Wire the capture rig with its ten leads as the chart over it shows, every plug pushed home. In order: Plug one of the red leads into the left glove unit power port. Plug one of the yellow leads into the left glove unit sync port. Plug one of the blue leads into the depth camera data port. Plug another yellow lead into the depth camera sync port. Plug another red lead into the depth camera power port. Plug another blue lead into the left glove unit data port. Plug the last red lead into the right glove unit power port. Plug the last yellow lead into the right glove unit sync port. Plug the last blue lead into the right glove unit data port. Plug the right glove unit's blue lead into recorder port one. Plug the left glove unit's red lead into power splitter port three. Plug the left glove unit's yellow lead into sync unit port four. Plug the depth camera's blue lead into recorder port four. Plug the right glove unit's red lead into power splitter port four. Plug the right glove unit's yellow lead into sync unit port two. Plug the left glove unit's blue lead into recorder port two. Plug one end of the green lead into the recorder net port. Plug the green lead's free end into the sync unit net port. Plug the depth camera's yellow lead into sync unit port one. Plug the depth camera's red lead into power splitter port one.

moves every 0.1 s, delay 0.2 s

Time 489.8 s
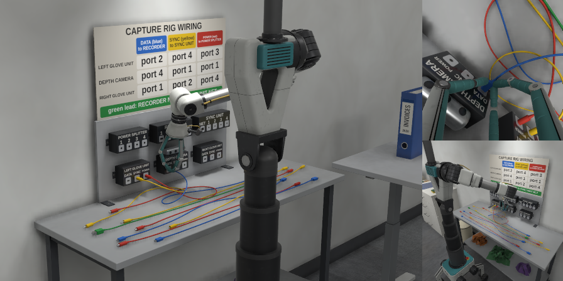C516 R465699846486598513453505412006t500485699i505504696m496506697e564607842

R501499497t500499500i501500500m499500500
R502499496t500499500i501501500m499501500
Rt500499500i502501500m499501500
R503498496t500499499i503501500m499501499
R503496496t500497499i504502500m497501500
R504492495
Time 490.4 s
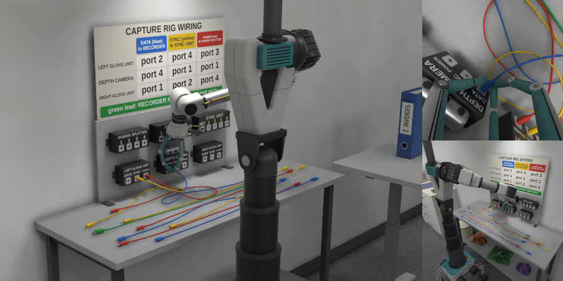C516 R466699845486598513453505412011t500482699i506506696m494507698e565607842

R505489495i504502501m494502501
R504490495t500500501i506502502m493503501
Rt500501501i506502502m493502501
Ri505502502m495501501
hold
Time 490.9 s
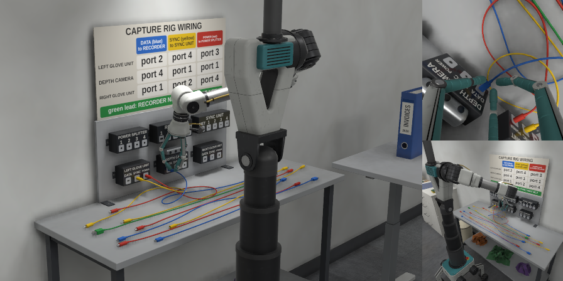C516 R468696844486598513453505412023t500479699i514508698m486510698e567606843

Ri502501501
Rt500499500
R504494496500501500500t500501500i499499500m501499500
R511486491500503500500t500508498i491494497m509495497
R522481492500505500500t500502500i498499500m502499500
R534481499501506500500t500507498i490495497m509495497
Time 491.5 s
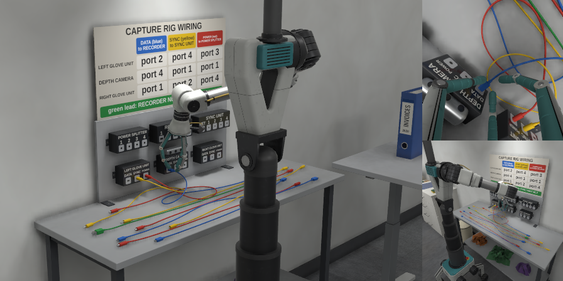C516 R469694843486598513452505412021t500482699i515508699m485508698e568605843

R538486507501509499500t500497501i504503502m496502502
R534492511501515499500
R531497514500520499500
R533500519500522499500
R540501525501523498500
